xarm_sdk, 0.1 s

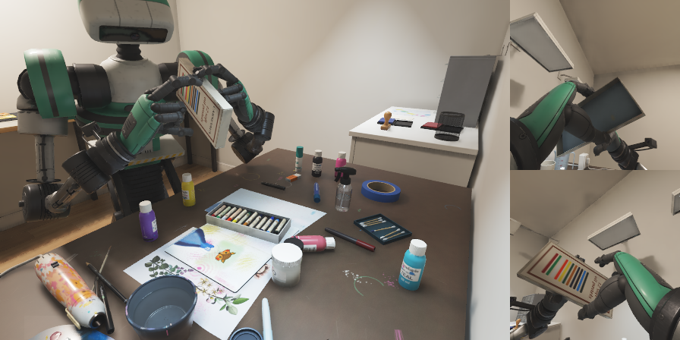R 478 12 313, 0 100 0, 42 0 91, 96, tips 15 -12 123, 23 106 124, 6 106 125, -10 41 66, -21 39 59. L 437 49 331, 0 -100 -1, -41 1 -91, 85, tips 15 3 125, 24 -97 125, 7 -98 125, -10 -43 56, -22 -41 51. Base. Camera 1008 -202 406, -76 53 -37, 57 82 0
right.set_servo_cartesian([478.4, 12.3, 312.7, 90.1, -24.9, 179.8])
right.set_gripper_position(850)
right.move_thumb(14.8, -11.8, 122.8)
right.move_index(23.5, 105.7, 124.3)
right.move_middle(6.2, 106.0, 125.4)
right.move_ring(-9.7, 40.5, 65.9)
right.move_little(-21.5, 39.0, 59.3)
left.set_servo_cartesian([436.9, 49.4, 330.6, -90.8, -24.4, -179.8])
left.set_gripper_position(755)
left.move_thumb(14.9, 2.6, 124.6)
left.move_index(23.9, -97.2, 125.5)
left.move_middle(6.6, -98.0, 125.4)
left.move_ring(-10.3, -42.9, 55.8)
left.move_little(-21.9, -41.5, 51.2)
base.move(0.0, 0.0, 0.0)

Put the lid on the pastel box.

right.set_servo_cartesian([478.8, 28.8, 313.3, 90.1, -24.9, 179.6])
right.set_gripper_position(847)
right.move_thumb(15.2, -11.1, 123.1)
right.move_index(23.6, 106.1, 124.4)
right.move_middle(5.8, 106.5, 125.3)
right.move_ring(-9.7, 40.5, 65.4)
right.move_little(-21.4, 39.6, 58.7)
left.set_servo_cartesian([437.0, 49.2, 330.5, -90.8, -24.3, -179.8])
left.set_gripper_position(626)
left.move_thumb(15.7, -7.1, 125.7)
left.move_index(23.7, -91.0, 126.5)
left.move_middle(6.5, -93.9, 125.6)
left.move_ring(-10.7, -42.4, 56.0)
left.move_little(-21.3, -40.7, 51.9)
base.move(0.0, -0.1, 0.0)
